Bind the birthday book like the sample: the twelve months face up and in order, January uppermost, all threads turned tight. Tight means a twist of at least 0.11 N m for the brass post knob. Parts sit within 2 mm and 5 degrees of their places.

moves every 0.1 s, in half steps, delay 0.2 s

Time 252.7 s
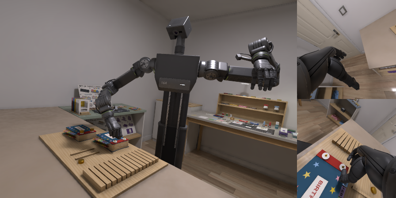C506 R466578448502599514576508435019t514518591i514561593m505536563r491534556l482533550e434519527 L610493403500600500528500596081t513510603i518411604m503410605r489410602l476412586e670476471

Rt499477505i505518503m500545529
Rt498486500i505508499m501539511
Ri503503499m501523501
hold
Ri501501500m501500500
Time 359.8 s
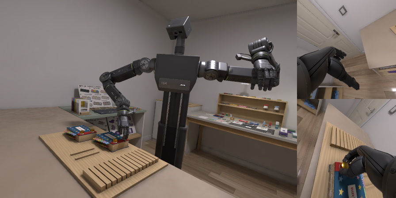C506 R476580460499600500532500405018t514525604i520555605m505555605r492534554l482533548e426504535 L610493403500600500528500596081t513510603i518411604m503410605r489410602l476412586e670476471

R500498500500532500500r500500498l501501498
R501498502500544500500r500500498
R501498502500552500500r500500498l500500498
R501498502500556500500
R500498503500556500500t504519493r500501498l500500498
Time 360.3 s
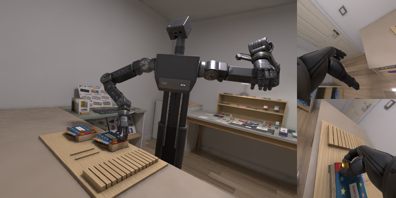C506 R476580460500600500515500401017t512525604i520553605m506555605r492534550l483534545e429508538 L610493403500600500528500596081t513510603i518411604m503410605r489410602l476412586e670476471

R498498501500554500500e534546511
R498498501500550500500t507519493l500501499
R498498501500542500500
R498498501500530500500t510519493r499501499
hold
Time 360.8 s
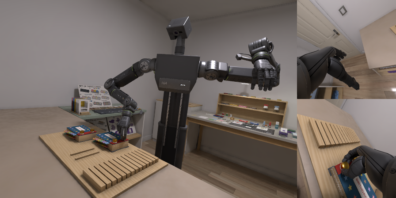C506 R476580460500600500477500403016t509525604i521553605m506556605r492535548l482534543e436518541 L610493403500600500528500596081t513510603i518411604m503410605r489410602l476412586e670476471

R501498502
R501498502t511519493i497491497r500501499l500501500
hold
Rt512520493m498490496
hold
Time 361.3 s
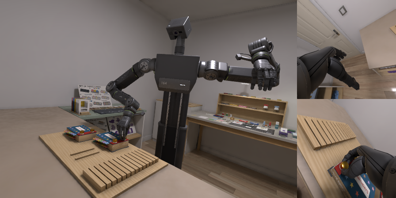C506 R476580460500600500468500405016t509525604i520554605m506555605r492536547l482535543e437520541 L610493403500600500528500596081t513510603i518411604m503410605r489410602l476412586e670476471

Rt512519493m499491496
Rt506509498i499496499m500496499
Rt499500500i501500500m501501500
Rt499499500i500501500m501502500
Rt500499500i500501500m501502500
Rt501498500i499502500m500502500
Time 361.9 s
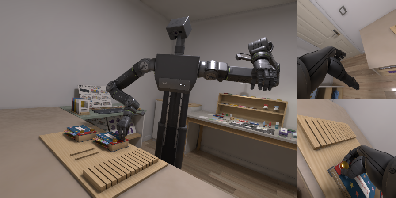C506 R476580460500600500468500405019t509524604i520555605m505556605r492536547l482535543e437520541 L609493403500600500528500596081t513510603i518411604m503410605r489410602l476412586e670476471

Rt501497500i500503500m500503500
Rt502494500i500506500m500505500r500500501l500500502
Rt502495500i500504500m500503500r500498505l500498504
Rt502497500m500502500r500499504l501497504
Rr500499506l501498504
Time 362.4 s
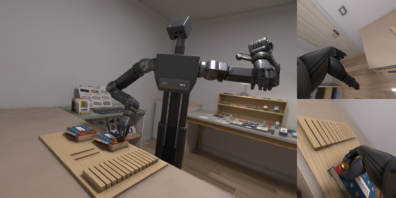C506 R476580460500600500468500405030t511518604i520561605m506561605r492535548l482535545e438520541 L610493403500600500528500596081t513510603i518411604m503410605r489410602l476412586e670476471

R500484503t501496500i500505500m500504500l500500502
R500462503t501499500i500502500m500501500r500499504l500500502
R492440506500494500500t501494500i500506500m500505500r500500502
R480428513501484502500t501490500i500509500m500510500r500500501l500500501
R458434525500468503500t500485500i500514500m500515500l500500501
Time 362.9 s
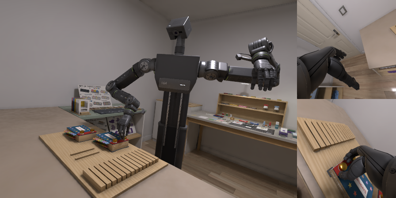C506 R476575460501600500468500405037t512515604i520564605m506564605r492534555l482533549e436518541 L610493403500600500528500596081t513510603i518411604m503410605r489410602l476412586e670476471

R438444538498450501500t500483500i500517500m500517500
R424456546498438501500t500483499i500513500m500517500
R420460550500432500500i500508500
R420462550502428499500i500505499e472270448
R419464553503428498500e499310463
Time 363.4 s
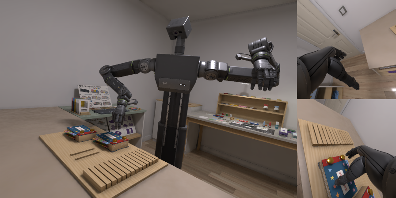C506 R464564467499600498501498400081t513491604i520586605m506588605r492534555l482533550e421482539 L609493403500600500528500596081t513510603i518411604m503410605r489410602l476412586e670476471

R419466553504432499500
R425470553503440500500
R442478543503456500500
hold
hold
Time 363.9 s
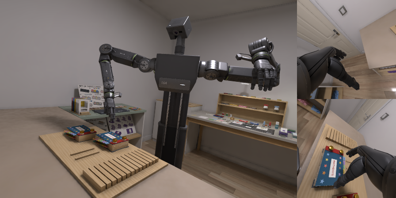C506 R449557476500600499545499411081t513490603i520589604m506590605r492534555l482533550e422454537 L610493403500600500528500596081t513510603i518411604m503410605r489410602l476412586e670476471

hold
hold
hold
hold
hold
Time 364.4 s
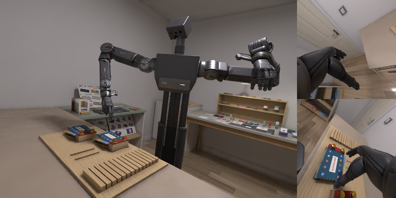C506 R447557477500600500549500413081t513490603i520589604m506590605r492534555l482533550e422453538 L609493403500600500528500596081t513510603i518411604m503410605r489410602l476412586e670476471

hold
hold
hold
hold
hold
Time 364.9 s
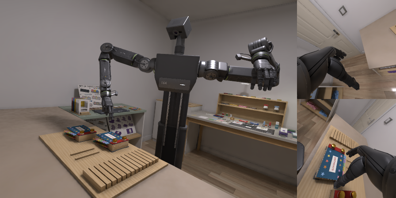C506 R447557477500600500548500413081t513490603i520589604m506590605r492534555l482533550e422453538 L609493403500600500528500596081t513510603i518411604m503410605r489410602l476412586e670476471

hold
hold
hold
hold
hold
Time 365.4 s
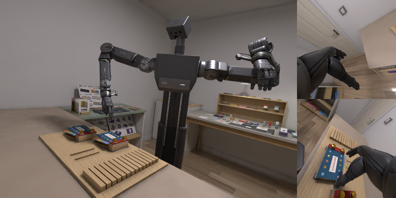C506 R447557477500600500548500413081t513490603i520589604m506590605r492534555l482533550e422453538 L609493403500600500528500596081t513510603i518411604m503410605r489410602l476412586e670476471

done
